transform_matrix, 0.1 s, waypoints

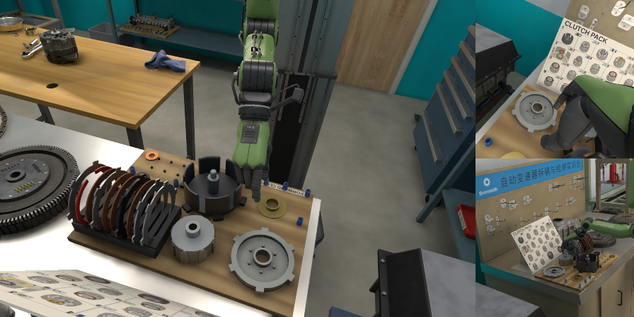R 503 -125 157, 7 21 -98, 97 -23 2, 34, tips 15 13 124, 16 80 125, 6 44 74, -10 40 66. Base. Camera 945 -170 617, -75 -1 -66, -8 99 7
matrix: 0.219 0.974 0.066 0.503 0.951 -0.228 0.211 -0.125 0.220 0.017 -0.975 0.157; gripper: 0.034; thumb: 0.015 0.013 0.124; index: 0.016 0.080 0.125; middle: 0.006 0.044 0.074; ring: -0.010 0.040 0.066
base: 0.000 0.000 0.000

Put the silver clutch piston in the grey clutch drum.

matrix: 0.309 0.944 0.116 0.543 0.895 -0.330 0.300 -0.117 0.321 0.012 -0.947 0.128; gripper: 0.018; thumb: 0.016 0.032 0.121; index: 0.017 0.062 0.122; middle: 0.006 0.044 0.072; ring: -0.010 0.040 0.064
base: 0.000 0.000 0.001
